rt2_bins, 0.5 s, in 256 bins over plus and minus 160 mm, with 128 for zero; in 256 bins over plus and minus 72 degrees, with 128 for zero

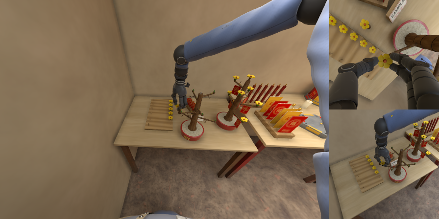R 769 -62 212, 1 0 -100, -83 -55 -1, 28, tips 0 -26 176, 15 25 177, -15 25 178. Base. Head 3 41. Camera 141 1 719, 75 4 -66, 5 -100 0

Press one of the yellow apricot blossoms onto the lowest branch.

0 127 128 125 128 128 128 234 128 128 128 128 128 128 128 128 128 128 128 128 128 128
